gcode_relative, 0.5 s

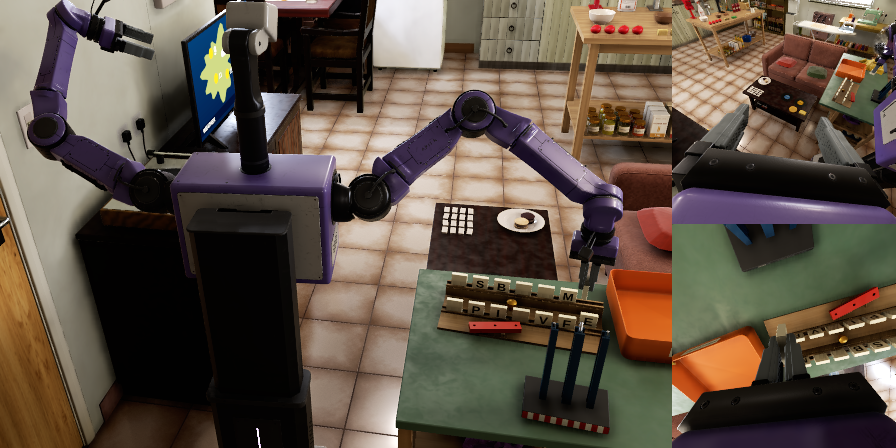R 76 -743 227, 1 0 -100, 26 96 0, 10. L 479 378 652, 37 -82 -43, -93 -34 -13, 94. Base. Camera -1214 -348 1148, 85 12 -52, 12 -99 -3

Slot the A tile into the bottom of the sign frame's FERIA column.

T1 G91 G1 X-88.6 Y37.8 Z51.8 A0.2 B0.2 C-49.7 S0.0
